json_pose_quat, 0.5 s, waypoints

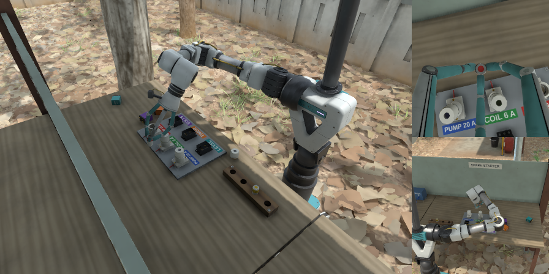R 612 -349 120, 55 -9 -83, -60 -73 -31, 16, tips 0 -15 198, 13 9 199, -11 7 198. Base. Camera 897 378 775, -46 -60 -65, -80 60 1
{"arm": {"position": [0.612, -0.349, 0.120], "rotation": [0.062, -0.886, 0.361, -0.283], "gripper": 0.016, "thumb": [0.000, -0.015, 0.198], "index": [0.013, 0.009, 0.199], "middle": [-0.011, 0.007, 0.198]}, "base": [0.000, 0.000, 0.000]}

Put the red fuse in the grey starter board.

{"arm": {"position": [0.541, -0.471, 0.122], "rotation": [0.003, -0.838, 0.483, -0.254], "gripper": 0.002, "thumb": [0.000, 0.005, 0.191], "index": [-0.010, -0.013, 0.187], "middle": [0.008, -0.002, 0.190]}}
